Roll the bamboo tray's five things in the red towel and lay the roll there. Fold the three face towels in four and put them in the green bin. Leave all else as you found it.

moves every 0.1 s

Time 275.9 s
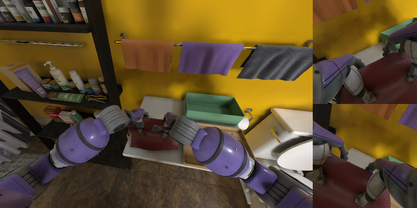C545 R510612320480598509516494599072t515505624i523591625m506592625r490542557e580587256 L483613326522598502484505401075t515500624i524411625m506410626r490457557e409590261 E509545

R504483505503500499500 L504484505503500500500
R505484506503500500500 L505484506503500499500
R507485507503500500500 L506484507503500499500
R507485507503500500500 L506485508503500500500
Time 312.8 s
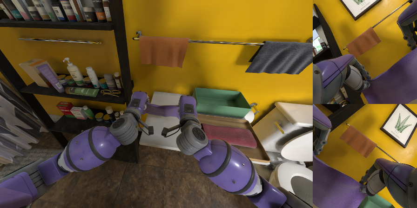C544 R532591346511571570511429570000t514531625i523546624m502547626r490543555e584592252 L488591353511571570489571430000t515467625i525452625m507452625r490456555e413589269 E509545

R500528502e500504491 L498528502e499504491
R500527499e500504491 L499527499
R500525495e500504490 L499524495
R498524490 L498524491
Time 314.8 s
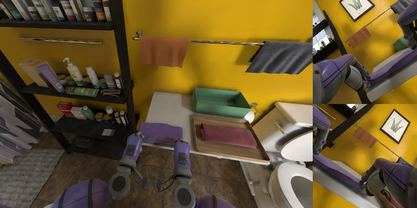C544 R527626315512567573511426567000t514531625i523546624m502547626r490543555e583600225 L482626322512567573489574434000t515467625i525452625m507452625r490456555e408594239 E509545

R498505489e500500494 L498504489
R499503492501500500500 L499503492
R499503495 L500503495
R500502497 L500502497
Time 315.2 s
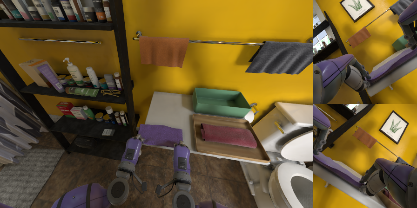C544 R527627312512566574511425566000t514532625i523546624m502547626r490543555e583600223 L482627319512567573489574434000t515467625i525452625m507452625r490456555e407593237 E509545

hold
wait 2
R500502498 L500502498
R499502497 L499502497
R499502497 L499502497
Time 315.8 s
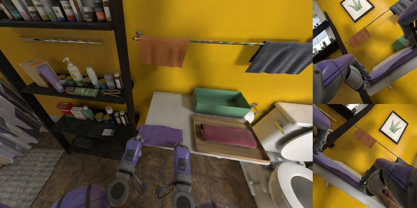C544 R527627311512566574511425566000t514532625i523546624m502547626r490543555e583600222 L482627318512567573489574434000t515467624i525452625m507452625r490456555e407593237 E509545

R499502497499500500500 L499502497m499509495
L500502498
hold
hold
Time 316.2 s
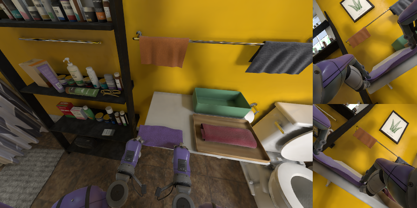C544 R526628310512567573511426566000t514532625i523546624m502547626r490543555e583600222 L482628317512567573489574434000t515467625i525452625m508452625r490456555e407593236 E509545

hold
R500500500t502517495i498495498m503493496r500500501 Lt501483495i497506498m498505497r500501501
Rt501505498i501509502m504506499r500498505 Lt501496498i499493501m499493500r500502504
Rt501491499i503523502m503523500r500499505 L500500499t500510500i501480501m500479501r500501507
Rt500486500i501526502m501525500r500497507 Lt500516500i499475500m499479500r500502509
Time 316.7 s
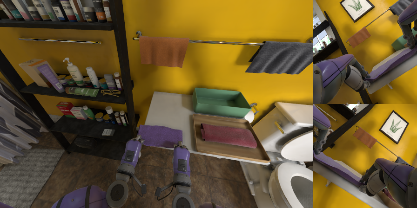C544 R526628310512567573511426566004t515532624i524550626m505552626r490542558e583600222 L482628317512567573489574434003t515466624i525449626m507447625r490458558e407593236 E509545

Rt500484500i500522498m501520499r500499507 Lt499517500i500478498m498482499
Rt500492500i498512498m500510499r500499505 Lt500509500i498487499m499489500
Rt500497500i499505499m500504500 Lt500503500i499495500
hold
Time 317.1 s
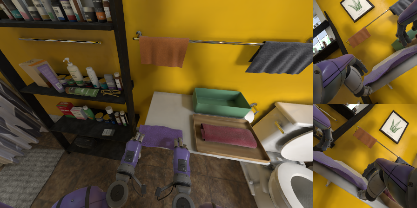C544 R526628310512567573511426566045t515517624i524576625m506576625r490540566e583600222 L482628317512567573489574434044t515483624i524423626m507424626r490459566e407593236 E509545

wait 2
R500500499
L500499499
R500500498
R500499498 L499500498
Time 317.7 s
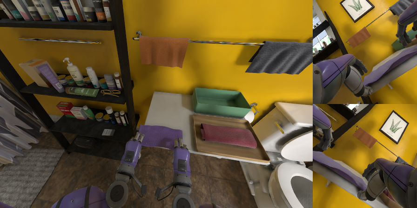C544 R526628310512567573511426566045t515517624i524577625m506577625r490540566e583600221 L482628317512567573489574434044t515483624i524423626m507423626r490459566e406593236 E509545

hold
R499500499 L500500499
hold
hold
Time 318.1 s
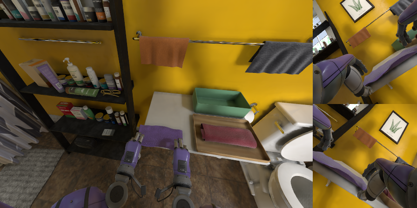C544 R526628309512567573511426566045t515517624i524577625m506577625r490540566e583600221 L482628316512567573489574434044t515483624i524423626m507423626r490459566e406593236 E509545

hold
R500499498 L499499498
R500499495 L499499496
R499499491499500500500 L497498493498500500500
R498499489498500500500 L496497490497500500500
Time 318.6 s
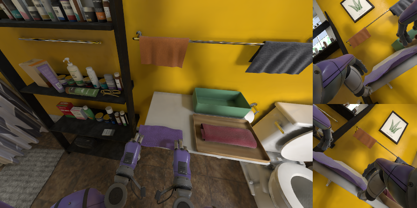C544 R526627307512567573511426567045t515517624i524577625m506577625r490540566e584600220 L481627315512568572489573433044t515483624i524423626m507423626r490459566e405592235 E509545

R498499487498500500500 L494494490495501501500e488490500
R498499487498500500500 L493492491493503501500
R498500489 L492488496490505502500
R499500491499500501500 L491485501488506503500
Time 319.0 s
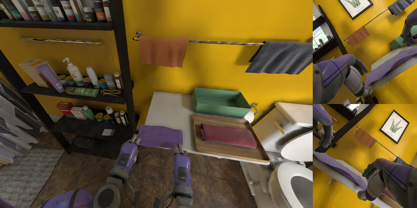C544 R525627302512569571511428569045t515517624i524577625m506577625r490540566e584599217 L478624311513575565485566426044t515483624i524423626m507423626r490459566e399587236 E509545

R500500494499500501500 L491483506487508503500
R500500497 L491484508487509504500
R499500498499500500500 L492485510487511504500
R499500498 L493487511487512504500
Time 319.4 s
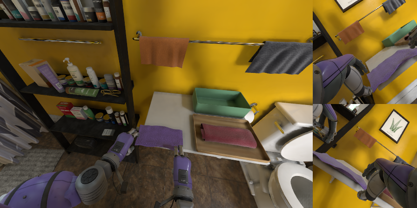C544 R525627300511570570511429569045t515517624i524577625m506577625r490540566e584599215 L475618314516587547471550418044t515483624i524423626m507423626r490459566e389575246 E509545

R500500498499500500500 L494491512488513504500
L494493514490514505500
L495495515491515505500
R500500500499500500500 L496496514491515505500
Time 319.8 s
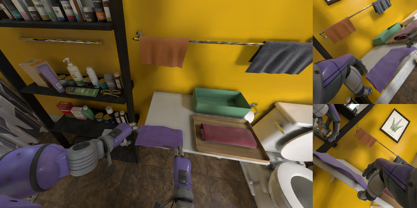C544 R525627299511571570511430570045t515517624i524577625m506577625r490540566e584599215 L472615318517594531452535420044t515483624i524423626m507423626r490459566e384561257 E509545

L495496515491515506500
R500500499 L495495515491515506500
L497496514492515505500
L497497513494515505500
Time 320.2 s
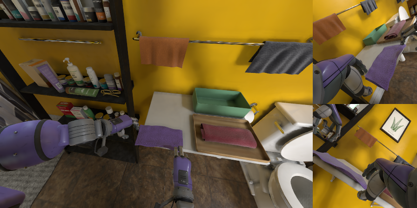C544 R525627299511572569511430571045t515517624i524577625m506577625r490540566e584599215 L470613324514598516433521429044t515483624i524423626m507423626r490459566e383553265 E509545

L498499510496516503500
L498499509498517502500
L498500508500517500500
R500500500499500500500 L499502506500517498500
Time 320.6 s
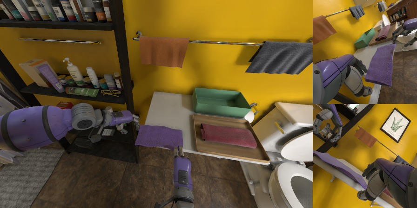C544 R525627299511572569511430571045t515517624i524577625m506577625r490540566e584599215 L470613328514599509417516447044t515483624i524423626m507423626r490459566e384550270 E509545

L499503506501518498500
L499503506501518497500
L500503506501518497500
L500503506501517497500
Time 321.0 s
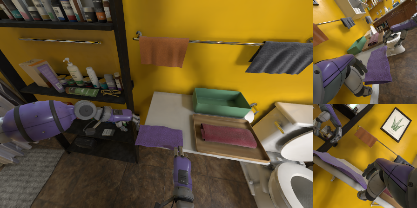C544 R525627299511572568511431571045t515517624i524577625m506577625r490540566e584599215 L469614331519598506407520469044t515483624i524423626m507423626r490459566e387552273 E509545

L500503505501517495500
L501504504501516493500
L502506503501514491500
L503508502501511489500e510515505
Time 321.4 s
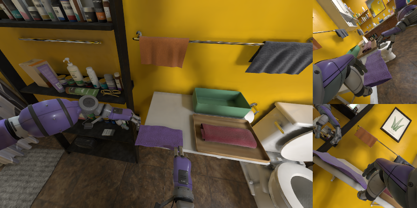C544 R525627299511572568511431571045t515517624i524577625m506577625r490540566e584599215 L470616332530595502405530492044t515483624i524423626m507423626r490459566e391558276 E509545

L504510502501510486500e512518505
L504510502501509485500
L504511501500509485500
L505510501499509486500
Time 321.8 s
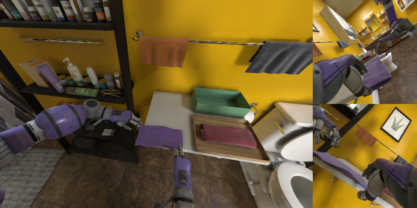C544 R525627299511572568511431571045t515517624i524577625m506577625r490540566e584599215 L472619333549587497413549505044t515483624i524423626m507423626r490459566e396566278 E509545

L505510500499508487500
R500500500 L504508501499506489500
L502506500499504493500
L502503500499502496500
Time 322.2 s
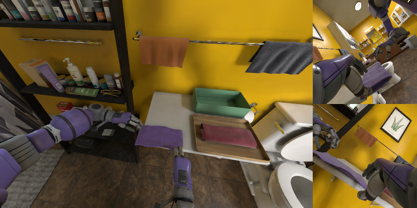C544 R525627299511572568511431571045t515517624i524577625m506577625r490540566e584599215 L475623333562578491423563512044t515483624i524423626m507423626r490459566e404574280 E509545

L501501500500501498500
hold
hold
L499502500499500499500t500496500i500504500m500504500
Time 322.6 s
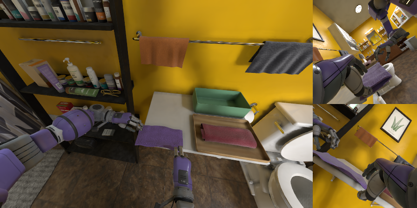C544 R525627299511572568511431571045t515517624i524577625m506577625r490540566e584599215 L475623333564576490425564512044t515483624i524423626m507423626r490459566e405574281 E509545

L499504500499500497500t500494500i500506500m500506500
L498507499499500495500i500506500
L498509498499500493500t500495499i500502499m500503499
L497511498499500490500t500499500i500501500e517516499
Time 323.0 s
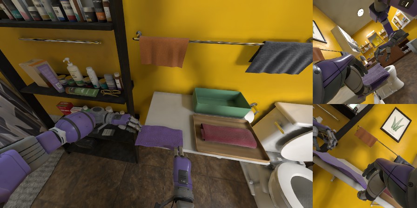C544 R525627299511572568511431571045t515517624i524577625m506577625r490540566e584599215 L474625332568573489428569512033t515478624i524429626m507429626r490459566e408577281 E509545

L497514498498500489500e524520501
L498516497498500489500e527519503
L501514497498500490500
L503511498499500492500
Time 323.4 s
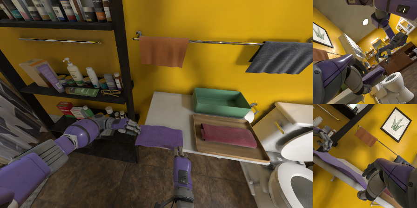C544 R525627299511572568511431571045t515517624i524577625m506577625r490540566e584599215 L474630331580559487441580509032t515477624i524430626m507430625r490459566e418584282 E509545

L505509499499500494500
L507507499499500496500
L508505499
L506503499500501499500
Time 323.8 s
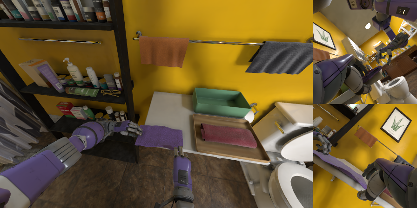C544 R525627299511572568511431571045t515517624i524577625m506577625r490540566e584599215 L477633331583554487447584508032t515477624i524430626m507430625r490459566e425586285 E509545

L505501499
L504500499m500500501
hold
L501501500
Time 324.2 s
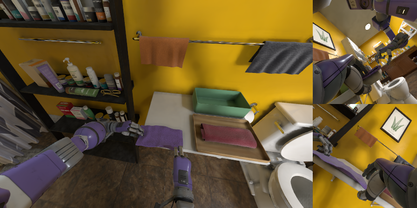C544 R525627299511572568511431571045t515517624i524577625m506577625r490540566e584599215 L478633330584553486448585509032t515477624i524429626m507430626r490459566e426586285 E509545

hold
hold
Lm499500500
Lt500497500i500504500m500504500
L500499500t500495500i500506500m500506500
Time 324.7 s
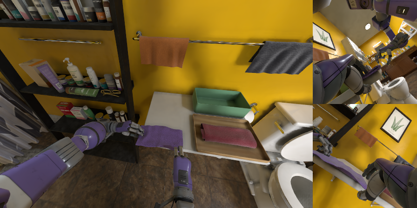C544 R525627299511572568511431571045t515517624i524577625m506577625r490540566e584599215 L478634330584553486448585509031t515477624i524430626m506430626r490459566e427586285 E509545

Lt500495500i500506500
L499499500t500495500i500507499m500507499
L499498500t500496500i500508499m500507499
L499497500t500496500m500507499
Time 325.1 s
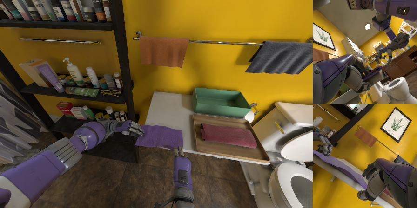C544 R525627299511572568511431571045t515517624i524577625m506577625r490540566e584599215 L478632330584553486448585509018t515470624i524437626m507437626r490459566e425586284 E509545

L498498500t500496500i500506500m500507499
L498498500t500496500i500506500m500507499e499503496
L498498500t500496500i500507499m500506499
L499498500t500496500i499508499m500506499
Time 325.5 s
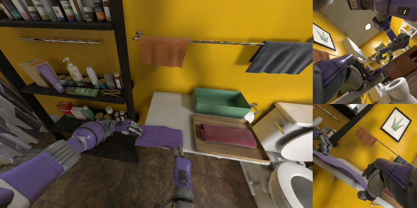C544 R525627299511572568511431571045t515517624i524577625m506577625r490540566e584599215 L478631330584553486448585509008t515465625i525442626m507442626r490459566e424587283 E509545

L499498500t500495500i499507499m499506499
L499498500t500495500i499507500m499506500
Lt500493500i499508499m500506500
L500499500t500495499i499509498m500507499
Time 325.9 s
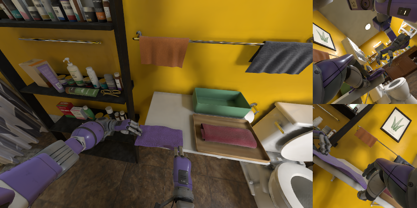C544 R525627299511572568511431571045t515517624i524577625m506577625r490540566e584599215 L477630330584553486448585509004t515465626i525446627m507445627r490459566e424587283 E509545

Lt500496498i499504498m500509498
Lt500487497i498507498m499506497
Lt501481494i497510496m499508495r500500497
Lt501477493i497512496m498509494
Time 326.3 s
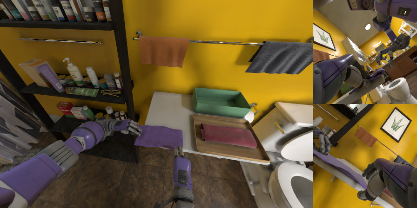C544 R525627299511572568511431571045t515517624i524577625m506577625r490540566e584599215 L478630330584553486448585509002t515465626i525448626m507447627r490459564e423587282 E509545

Lr500500497
Lr500500497
hold
Lm500510495r500500497
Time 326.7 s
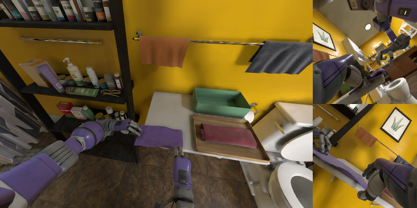C544 R525627299511572568511431571045t515517624i524577625m506577625r490540566e584599215 L478630330584553486448585509001t515464626i526448626m506447627r490459561e423587282 E509545

Lr500499497
hold
L500500500r500499497
L501498500500500501500
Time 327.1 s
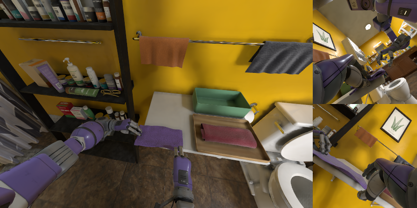C544 R525627299511572568511431571045t515517624i524577625m506577625r490540566e584599215 L478629330584553486448585509001t515464626i526448626m507447626r490458557e423587282 E509545

L501494500501500503500r500499498
L502490499501500505500
L505485499501500506500
L508480499501500508500
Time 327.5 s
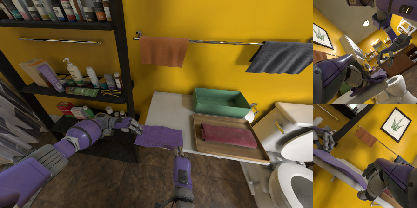C544 R525627299511572568511431571045t515517624i524577625m506577625r490540566e584599215 L479625330579560487441580510000t515464626i526449626m507448626r490457556e417586279 E509545

L510477499502499510500
L513475498502499511500t502479493e476486495
L517475497502500511500i496510496e480484499
L520475496502500512500
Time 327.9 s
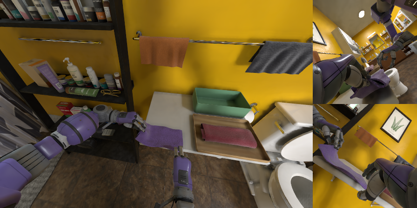C544 R525627299511572568511431571045t515517624i524577625m506577625r490540566e585599215 L485615329568573489428569511000t515463626i526449626m507448626r490457556e408581277 E509545

L524477496502500513500
L527481496502500513500
L529484496502500513500
L530488495502500513500
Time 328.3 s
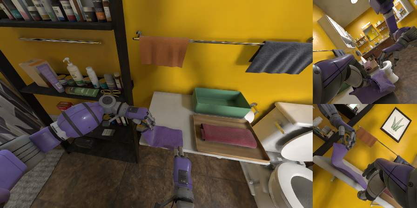C544 R525627299511572568511431571045t515517624i524577625m506577625r490540566e584599215 L496608327552585491416553513000t515463626i526449626m507448626r490457556e405575281 E509545

L531491495503500513500
L533494495503500513500e513489522
L532498495502500513500e516490523
L531502495502500512500e520493522
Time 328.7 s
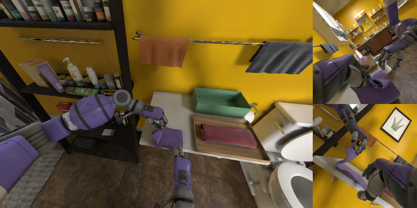C544 R525627299511572568511431571045t515517624i524577625m506577625r490540566e584599215 L507607326537593494408537515000t515464626i526450626m507448626r490457556e411571289 E509545

L530507495502500512500
L529510496502500511500
L527512496502500510500
L525513496502500510500
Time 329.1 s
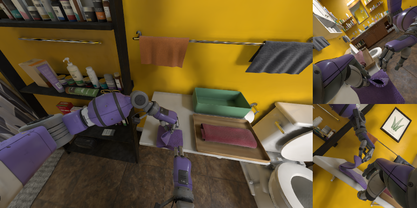C544 R525627299511572568511431571045t515517624i524577625m506577625r490540566e584599215 L520612324520598497403520516000t515464626i526450626m507448626r490457556e421570297 E509545

L522514496502500510500
L519513497502500509500
L518513497501500508500
L516513497501500507500
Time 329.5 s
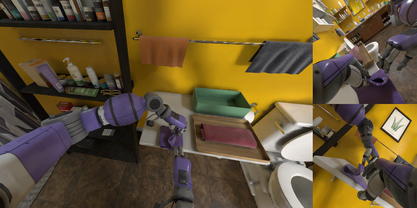C544 R525627299511572568511431571045t515517624i524577625m506577625r490540566e584599215 L527616323508600498402508516000t515464626i525450626m507449626r490457556e432570301 E509545

L514513497501500506500
L511510499502500505500
L508506499501500503500
L505504499500500502500
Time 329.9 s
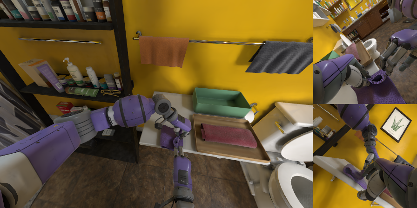C544 R525627299511572568511431571045t515517624i524577625m506577625r490540566e584599215 L532621322501600500401501516000t515464626i525450626m507449626r490457556e439571303 E509545

hold
hold
hold
hold
L500501500501500501500
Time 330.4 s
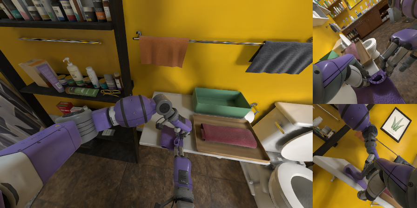C544 R525627299511572568511431571045t515517624i524577625m506577625r490540566e584599215 L532621322500600500401500516000t515464626i525450626m507449626r490457556e440571303 E509545

L501502500501500502500
L503502500501500503500
L504503500501500505500
L505505499501500507500
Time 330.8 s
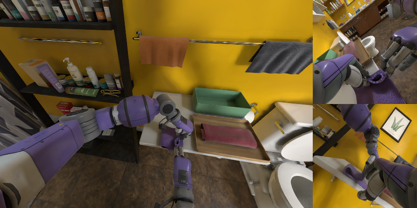C544 R525627299511572568511431571045t515517624i524577625m506577625r490540566e584599215 L533622322495600501401495516000t515464626i525450626m507449626r490457556e442570304 E509545

L505506499501500507500
L505505499501500507500
L504504499501500506500
L504503499501500504500
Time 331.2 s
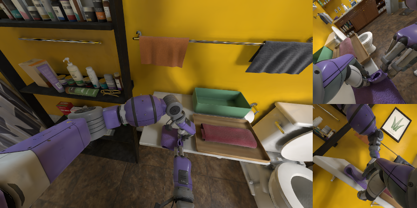C544 R525627299511572568511431571045t515517624i524577625m506577625r490540566e584599215 L534625321485599503403485516000t515464626i525450626m507449626r490457556e448569305 E509545

L502503500501500503500
hold
hold
hold
L501500500t502482494i497507498m499506497r500500501
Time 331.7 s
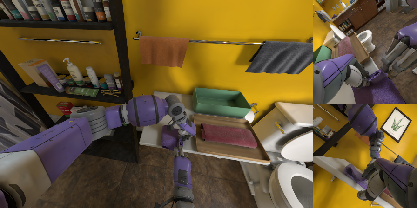C544 R525627299511572568511431571045t515517624i524577625m506577625r490540566e584599215 L535625321483598503403483516000t515464626i525450626m507449626r490457556e450569305 E509545

L502500500t501494497i499495500m499496499r500501504
L503500500t500509498i499485500m499485499r500501505
L503500500t501513499i500480501m500482500r500503507
L503500499t501515499i499481498m500484500r500502507
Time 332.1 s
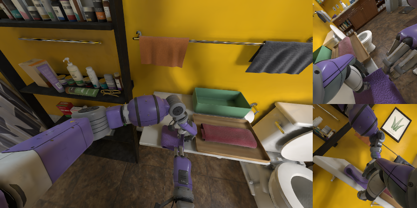C544 R525627299511572568511431571045t515517624i524577625m506577625r490540566e584599215 L536625321483598503403483516024t515473625i525435626m506433625r490460563e451569305 E509545

L503500499t500509500i499490499m500492500r500501505
L503500499t500503500m500498500
L503500500
L504500500t500499500
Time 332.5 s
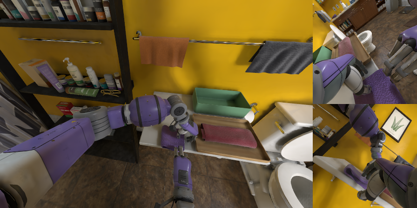C544 R525627299511572568511431571045t515517624i524577625m506577625r490540566e584599215 L537625321483598503403483516035t515479624i523428625m506428625r490460566e452569305 E509545

L504500500
L503500499
hold
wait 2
L501499500
